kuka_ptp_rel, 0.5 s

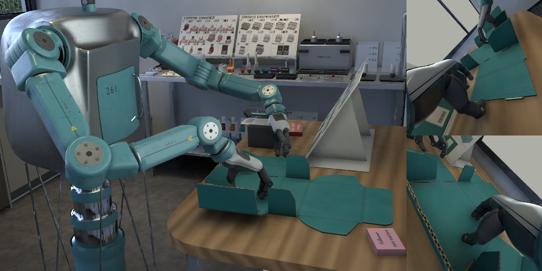R joints 46 24 -57 95 32 -61 32, 520 -51 18, -3 11 -99, 90 44 2, 50, tips 15 14 124, 21 79 125, 4 80 125. L joints 41 46 -43 76 105 -47 -66, 546 242 17, 16 -27 -95, -49 82 -31, 39, tips 15 -10 115, 15 -84 116, 6 -43 74. Torso joints 301. Base. Camera 830 -1115 539, -35 88 -31, 93 36 -5

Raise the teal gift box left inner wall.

R: PTP_REL {A1 -0.04, A2 0.07, A3 0.02, A4 0.12, A5 -0.01, A6 -0.01, A7 0.03}
R: GRIP(35.2)
L: PTP_REL {A1 0.66, A2 0.84, A3 -0.50, A4 2.91, A5 -1.57, A6 0.46, A7 3.60}
L: GRIP(39.9)
